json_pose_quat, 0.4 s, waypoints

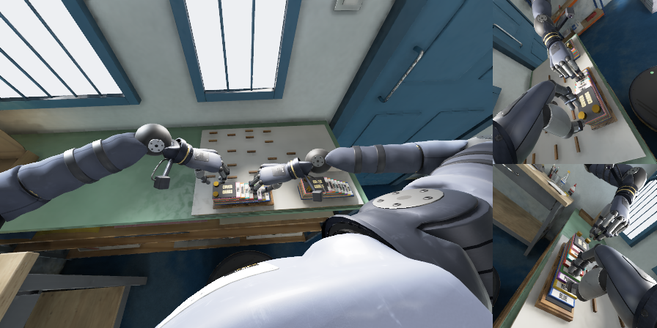R 336 -172 63, 12 32 -94, 31 89 34, 15, tips 15 32 124, 24 62 125, 6 62 125, -10 40 66, -21 39 59. L 401 -34 128, 1 0 -100, 24 97 0, 25, tips 15 -27 124, 24 -67 125, 6 -67 125, -10 -40 66, -21 -39 59. Base. Head -23 55. Camera 116 -28 598, 53 -22 -82, -39 -92 0
{"right": {"position": [0.336, -0.172, 0.063], "rotation": [0.033, 0.165, 0.971, 0.171], "gripper": 0.015, "thumb": [0.015, 0.032, 0.124], "index": [0.024, 0.062, 0.125], "middle": [0.006, 0.062, 0.125], "ring": [-0.010, 0.040, 0.066], "little": [-0.021, 0.039, 0.059]}, "left": {"position": [0.401, -0.034, 0.128], "rotation": [0.004, 0.120, 0.993, -0.001], "gripper": 0.025, "thumb": [0.015, -0.027, 0.124], "index": [0.024, -0.067, 0.125], "middle": [0.006, -0.067, 0.125], "ring": [-0.010, -0.040, 0.066], "little": [-0.021, -0.039, 0.059]}, "base": [0.000, 0.000, 0.000], "head": [-0.399, 0.958]}

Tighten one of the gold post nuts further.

{"right": {"position": [0.336, -0.172, 0.058], "rotation": [0.030, 0.165, 0.972, 0.167], "gripper": 0.017, "thumb": [0.015, 0.031, 0.125], "middle": [0.007, 0.067, 0.128]}, "left": {"position": [0.405, -0.035, 0.128], "rotation": [0.003, 0.025, 1.000, -0.003], "thumb": [0.014, -0.027, 0.124], "middle": [0.006, -0.068, 0.125]}}
